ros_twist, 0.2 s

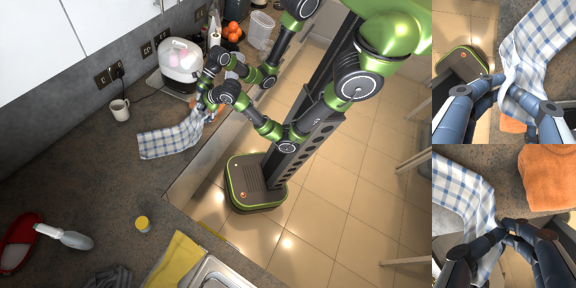R 479 -83 1116, 9 5 -99, -77 -63 -10, 0, tips 0 -5 144, 12 5 146, -12 2 146. L 476 14 1115, 8 -5 -100, 75 -66 10, 0, tips 0 8 145, 12 -6 147, -12 -4 147. Base. Camera 605 648 1903, -16 -52 -84, -98 17 9

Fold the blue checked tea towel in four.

right_twist: {linear: {x: 0.080, y: 0.000, z: 0.030}, angular: {x: 0.01, y: -0.01, z: -0.06}}
right_gripper: {position: 0.000}
right_thumb: {thumb_x: 0.000, thumb_y: 0.000, thumb_z: 0.000}
right_index: {index_x: 0.000, index_y: 0.000, index_z: 0.000}
right_middle: {middle_x: 0.000, middle_y: 0.000, middle_z: 0.000}
left_twist: {linear: {x: 0.079, y: 0.002, z: 0.033}, angular: {x: 0.00, y: -0.01, z: 0.07}}
left_gripper: {position: 0.000}
left_thumb: {thumb_x: 0.000, thumb_y: 0.000, thumb_z: 0.000}
left_index: {index_x: 0.000, index_y: 0.000, index_z: 0.000}
left_middle: {middle_x: 0.000, middle_y: 0.000, middle_z: 0.000}
cmd_vel: {linear: {x: 0.000, y: 0.000}, angular: {z: 0.00}}
